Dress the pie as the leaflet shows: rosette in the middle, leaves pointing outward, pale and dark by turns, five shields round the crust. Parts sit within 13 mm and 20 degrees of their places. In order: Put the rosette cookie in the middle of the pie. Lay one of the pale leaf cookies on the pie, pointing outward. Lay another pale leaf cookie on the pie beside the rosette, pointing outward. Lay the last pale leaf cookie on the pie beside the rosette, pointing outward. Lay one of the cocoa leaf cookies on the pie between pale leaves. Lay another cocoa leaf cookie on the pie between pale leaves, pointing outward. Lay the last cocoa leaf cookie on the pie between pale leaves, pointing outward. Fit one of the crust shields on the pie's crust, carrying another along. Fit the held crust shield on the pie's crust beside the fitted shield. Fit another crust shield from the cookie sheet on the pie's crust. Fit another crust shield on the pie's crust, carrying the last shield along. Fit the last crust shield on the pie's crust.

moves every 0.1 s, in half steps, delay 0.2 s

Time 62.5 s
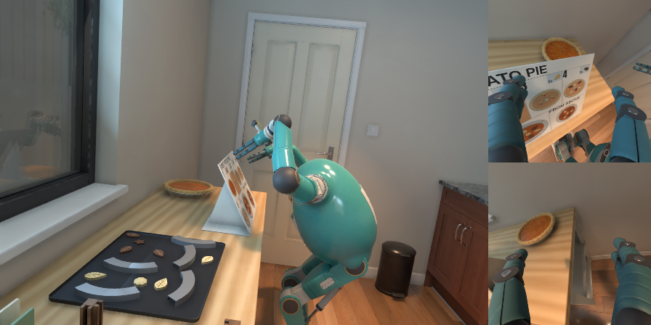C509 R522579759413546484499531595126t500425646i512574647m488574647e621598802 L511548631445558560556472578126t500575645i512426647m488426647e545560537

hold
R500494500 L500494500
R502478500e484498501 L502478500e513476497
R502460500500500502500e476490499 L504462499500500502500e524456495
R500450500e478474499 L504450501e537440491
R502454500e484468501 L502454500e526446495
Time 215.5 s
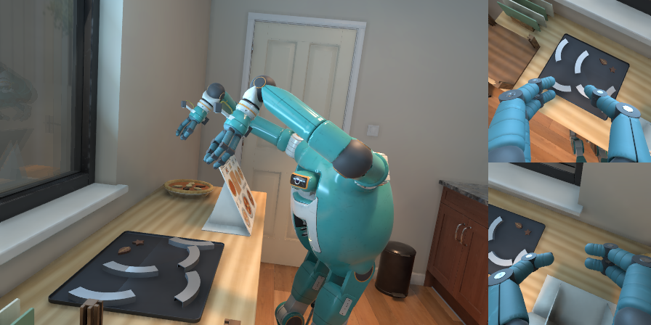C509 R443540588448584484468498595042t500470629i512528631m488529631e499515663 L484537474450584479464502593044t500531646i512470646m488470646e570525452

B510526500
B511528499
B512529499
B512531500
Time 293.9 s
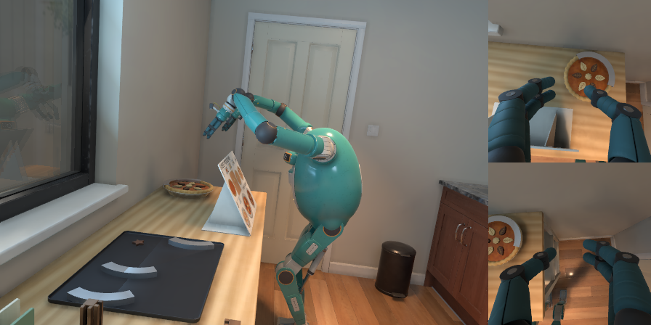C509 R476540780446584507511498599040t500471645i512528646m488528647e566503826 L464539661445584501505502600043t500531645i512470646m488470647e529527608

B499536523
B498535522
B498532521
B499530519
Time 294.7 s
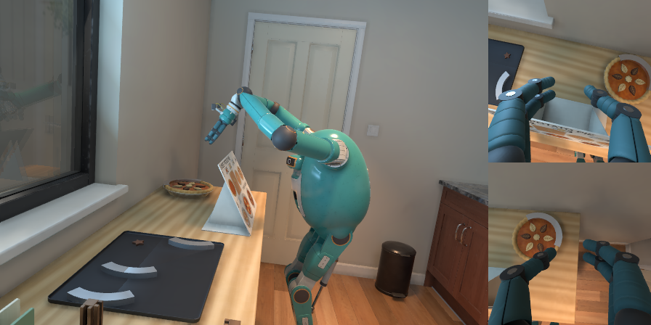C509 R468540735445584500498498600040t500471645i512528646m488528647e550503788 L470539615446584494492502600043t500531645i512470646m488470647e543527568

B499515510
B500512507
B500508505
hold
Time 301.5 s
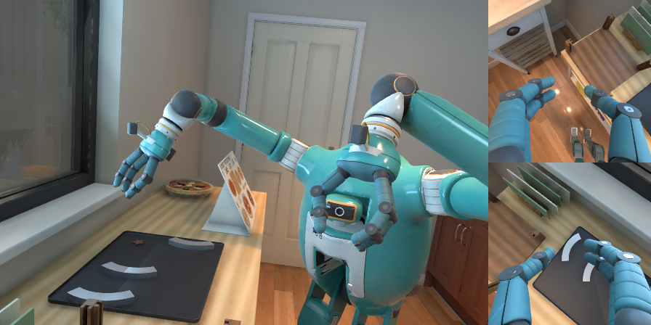C509 R441553442453584473442494581044t500469645i512530646m488530647e478509532 L540539366465584459426502567043t500531645i512470646m488470647e626527381

R473592483502518506500
R479592485502518506500
R484594487503518503500
R487594490503520503500
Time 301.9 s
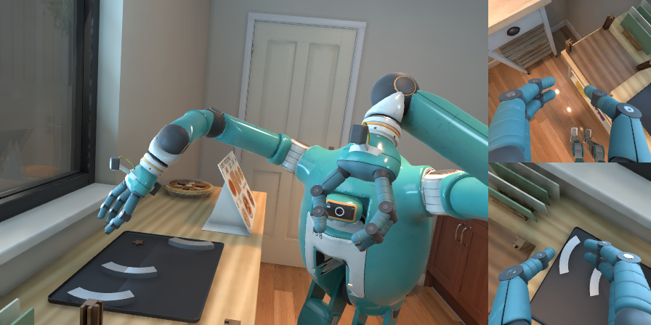C509 R433573437447583482454490588044t500469645i512530646m488530647e478517521 L540539366465584458426502567043t500531645i512470646m488470647e626527382

R491596493504518505500
R493594494504516505500
R497580497503516503500
R499562498502512504500
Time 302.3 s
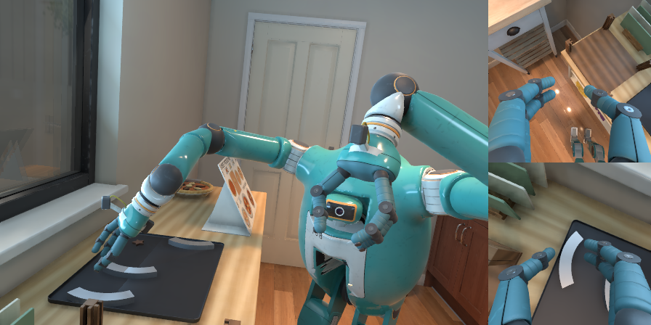C509 R430594435443582493468486594044t500469645i512530646m488530647e479528511 L540539366465584459426502567043t500531645i512470646m488470647e626527382

R500536500501506502500
hold
hold
hold
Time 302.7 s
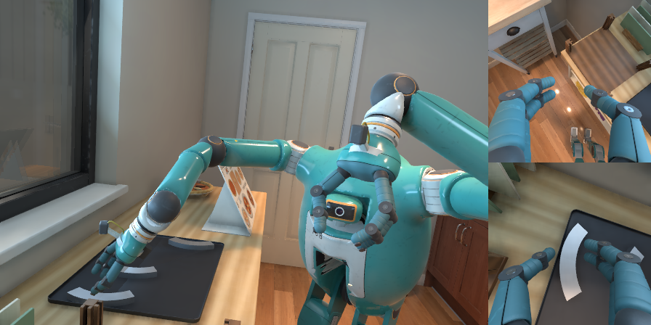C509 R429608435441581500477483596044t500469645i512530646m488530647e481537504 L540539366465584459426502567043t500531645i512470646m488470647e626527382

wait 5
R500512504
R501524508
R501528508
R501524502
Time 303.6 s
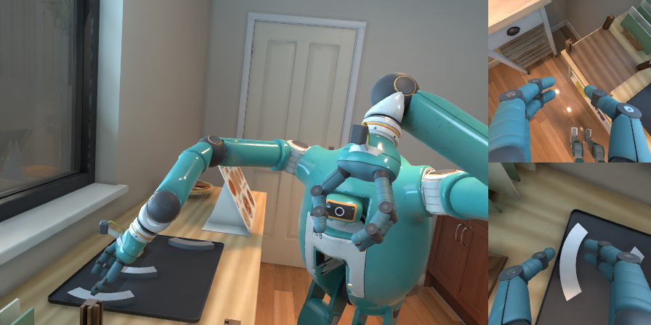C509 R429609436441581499476484596044t500469645i512530646m488530647e481537505 L540539366465584459426502567043t500531645i512470646m488470647e626527382

R500520500
R500516500
R499508507
R500502515
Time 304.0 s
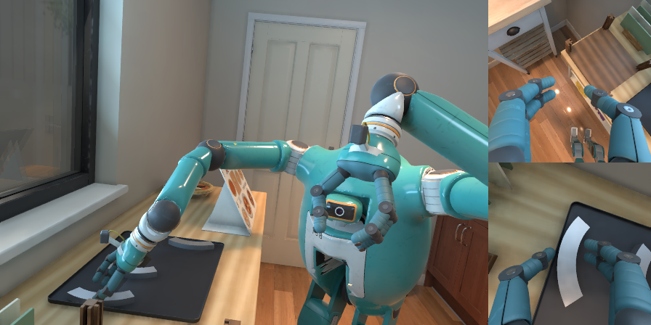C509 R430614437441581499476483596044t500469645i512530646m488530647e481540505 L540539366465584459426502567043t500531645i512470646m488470647e626527382

R499498522
R499500522
R498500525
R499500522
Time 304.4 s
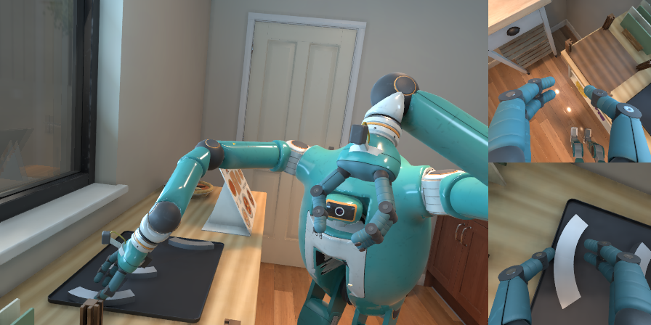C509 R430615439441581499476483596044t500469645i512530646m488530647e480540507 L540539366465584459426502567043t500531645i512470646m488470647e626527382

R500500520
R500500515
hold
R500500500
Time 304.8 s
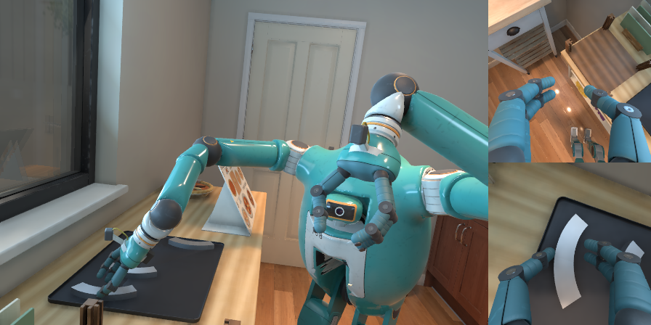C509 R429615444441581499476484596044t500469645i512530646m488530647e478538512 L540539366465584459426502567043t500531645i512470646m488470647e626527382

R501502491
R502506484
R500510485
R499512492
